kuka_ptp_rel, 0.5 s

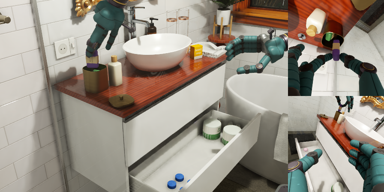R joints 49 50 20 139 -64 -46 35, 592 -85 584, 66 68 -32, 74 -55 38, 100, tips 0 -66 232, 37 63 235, 0 63 235, -37 63 235. L joints 4 53 -12 57 -27 39 -59, 1022 448 699, 46 22 -86, -46 89 -2, 22, tips 0 27 231, 37 -124 232, 0 -23 233, -37 -124 232. Torso joints 189. Camera -2 1294 1104, 59 -68 -44, -76 -65 -3

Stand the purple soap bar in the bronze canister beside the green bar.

R: GRIP(100.0)
L: PTP_REL {A1 0.66, A2 0.98, A3 -0.37, A4 1.68, A5 -0.22, A6 -3.21, A7 0.88}
L: GRIP(6.8)
